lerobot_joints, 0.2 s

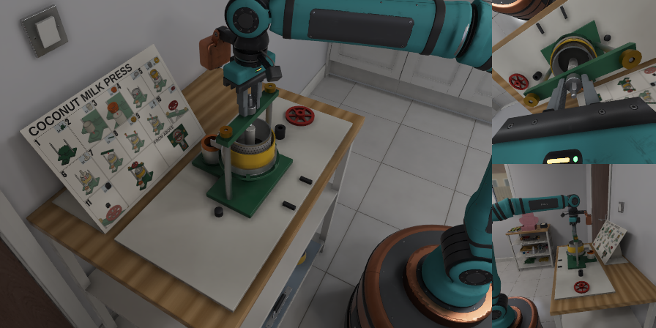R joints -28 4 86 0 90 33, 625 295 254, 1 0 -100, 9 100 0, 29. Camera 183 838 792, 44 -53 -72, -77 -64 0
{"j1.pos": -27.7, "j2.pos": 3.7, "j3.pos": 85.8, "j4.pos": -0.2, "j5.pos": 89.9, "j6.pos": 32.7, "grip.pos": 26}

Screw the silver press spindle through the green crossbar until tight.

{"j1.pos": -27.7, "j2.pos": 3.8, "j3.pos": 85.7, "j4.pos": -0.5, "j5.pos": 90.2, "j6.pos": 70.8, "grip.pos": 0}
